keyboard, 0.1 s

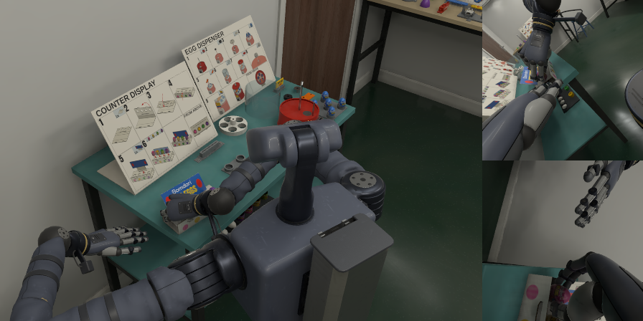R -176 1061 1035, -17 73 67, -98 -3 -21, 23, tips 15 27 124, 24 66 125, 6 66 126, -10 42 56, -22 42 51. L -326 1072 857, 10 99 9, -71 14 -69, 30, tips 55 -104 74, 27 -144 97, 4 -153 102, -18 -145 97, -40 -123 85. Base. Camera 1914, 1 64 77, 100 -1 0

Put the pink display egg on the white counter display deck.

R> x2 thumb 0 -4 1 index 0 3 0 middle 0 3 1 L> x1
